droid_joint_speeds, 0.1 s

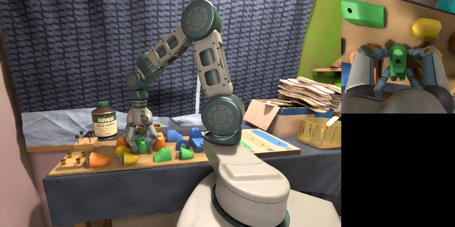R joints 54 -58 10 122 0 48 -4, 477 -109 33, 0 1 -100, 99 14 0, 61, tips 0 -40 156, 38 0 157, 0 41 157, -41 0 157. Torso joints 446. Base. Camera 55 339 324, 51 -82 -25, -85 -53 1

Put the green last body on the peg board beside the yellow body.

[-0.01, 0.01, -0.14, -0.05, 0.00, 0.19, 0.00, 0.71, 0.000, 0.000, 0.000, 0.000, 0.000, 0.000, 0.000, 0.000, 0.000, 0.000, 0.000, 0.000, 0.000, 0.000, 0.000, 0.00]
